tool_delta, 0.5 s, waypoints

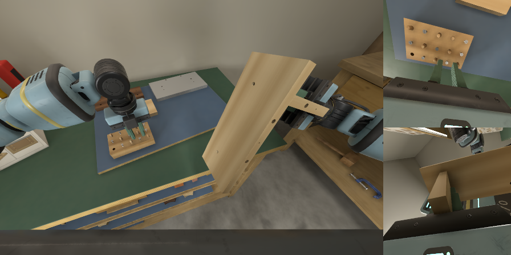R 175 177 236, -89 -42 -18, -34 87 -37, 18. L -184 389 298, -1 100 1, 90 0 44, 22. Base. Head 0 50. Camera 467, 0 77 64, 100 0 0

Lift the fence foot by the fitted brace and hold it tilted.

R499499501501500500482 L497499517500499500500
